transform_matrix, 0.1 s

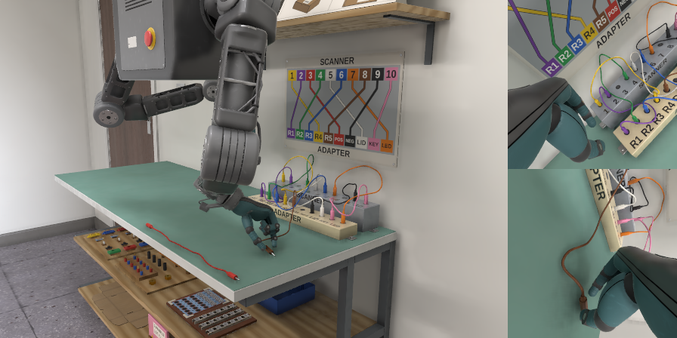R 171 -158 24, 0 -61 -79, 100 0 0, 12, tips 15 28 124, 15 66 126, 6 44 74, -10 40 66. L 377 225 225, 0 0 -100, -97 25 0, 12, tips 15 -28 124, 15 -66 125, 6 -43 74, -10 -40 66. Base. Camera -510 -971 444, 60 77 -20, 79 -61 0
right matrix: -0.006 1.000 0.000 0.171 0.790 0.005 -0.613 -0.158 -0.613 -0.003 -0.790 0.024; gripper: 0.012; thumb: 0.015 0.028 0.124; index: 0.015 0.066 0.126; middle: 0.006 0.044 0.074; ring: -0.010 0.040 0.066
left matrix: -0.250 -0.968 -0.003 0.377 -0.968 0.250 -0.004 0.225 0.004 0.002 -1.000 0.225; gripper: 0.012; thumb: 0.015 -0.028 0.124; index: 0.015 -0.066 0.125; middle: 0.006 -0.043 0.074; ring: -0.010 -0.040 0.066
base: 0.000 0.000 0.000

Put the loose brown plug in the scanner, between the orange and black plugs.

right matrix: -0.006 1.000 -0.003 0.172 0.791 0.003 -0.612 -0.158 -0.612 -0.007 -0.791 0.017; index: 0.015 0.065 0.126; middle: 0.006 0.044 0.075; ring: -0.010 0.040 0.065
left ring: -0.010 -0.041 0.066
